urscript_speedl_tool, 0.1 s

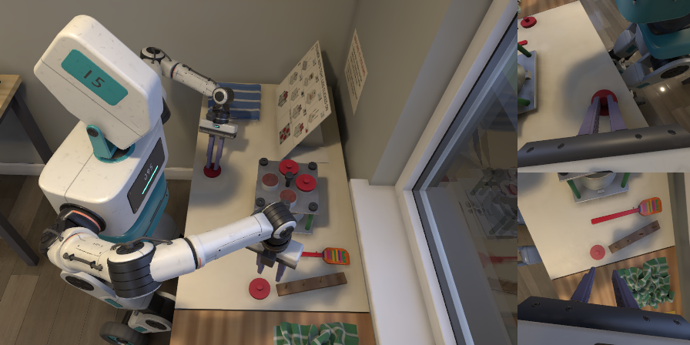R 76 980 445, 0 100 0, 91 0 -42, 40. L -116 1145 935, -15 82 -55, -97 0 25, 18. Base. Camera 1172, 4 78 62, 100 -5 0

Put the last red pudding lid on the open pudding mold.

speedl(in_tool([0.009, -0.017, 0.068, -0.01, 0.23, 0.04]), a=5) # right
rq_move(175) # right
speedl(in_tool([0.039, -0.004, -0.051, 0.00, 0.00, 0.00]), a=5) # left
rq_move(255) # left
set_base([0.000, 0.000, 0.00])
